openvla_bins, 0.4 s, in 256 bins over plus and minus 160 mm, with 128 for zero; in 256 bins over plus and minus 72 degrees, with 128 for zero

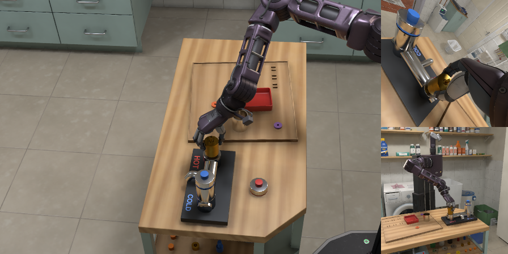R 59 48 1644, 7 69 72, -97 21 -11, 35, tips 13 15 104, 20 63 105, 5 62 105, -8 34 49, -18 33 44. Base. Camera 1319, -6 -70 -72

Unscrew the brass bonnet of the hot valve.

129 128 128 125 100 99 63 128 128 128 128 128 128 128 128 128 128 129 127 128 129 128 128 128 128
